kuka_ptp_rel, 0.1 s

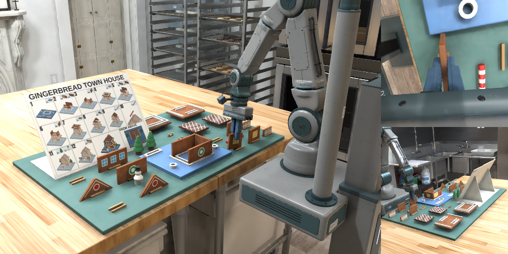R joints -1 8 -4 142 17 35 -103, 346 20 972, -6 16 -98, 99 -8 -7, 8. Torso joints 555. Base. Camera -483 1089 1547, 66 -66 -37, -71 -71 0

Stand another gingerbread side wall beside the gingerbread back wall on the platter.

PTP_REL {A1 -0.35, A2 -1.41, A3 -0.05, A4 -0.42, A5 -0.73, A6 1.61, A7 1.66}
GRIP(8.0)
